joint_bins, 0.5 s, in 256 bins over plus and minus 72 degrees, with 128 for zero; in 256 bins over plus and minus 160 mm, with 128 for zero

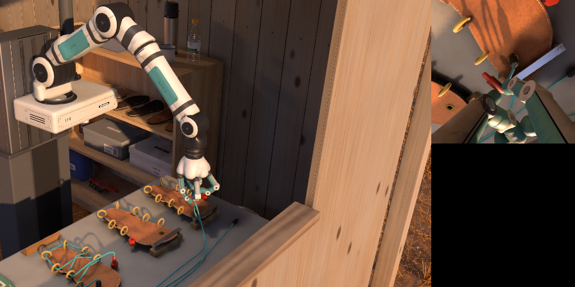R joints 1 46 89 -1 43 9, 666 -16 99, 4 -1 -100, 98 -18 4, 37, tips 0 25 106, 11 -4 149, 16 22 108, -16 22 108, -10 -3 148. Torso joints 766. Base. Camera 1416 -1241 975, -44 79 -43, 86 51 7

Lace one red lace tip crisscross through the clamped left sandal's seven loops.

129 131 124 128 128 129 59 128 128 128 128 128 128 128 128 128 128 128 128 128 128 128 128 127 128 128
